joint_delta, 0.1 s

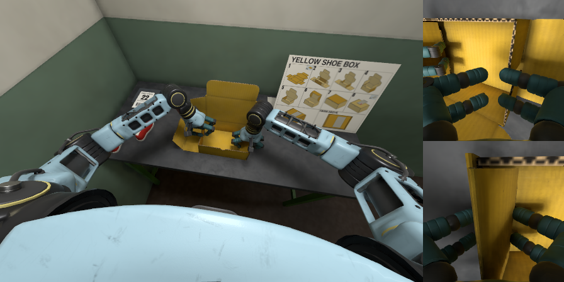R joints 56 30 -77 94 61 -87 -28, 450 -94 10, 0 1 -100, 1 100 1, 36, tips 18 -25 110, 19 28 113, -19 28 113, -19 -28 112. L joints 38 39 -49 102 72 -80 -45, 453 88 65, 0 -46 -89, 1 89 -46, 11, tips 18 14 109, 19 -14 109, -19 -14 109, -19 14 109. Torso joints 685. Base. Camera 116 12 588, 50 8 -86, 16 -99 0

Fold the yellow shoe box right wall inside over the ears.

R492503493489489512492496t500500500i500495498m500495498r500505498 L494497499488503508489504t500504503i500500500m500500500r500510507 B500500500
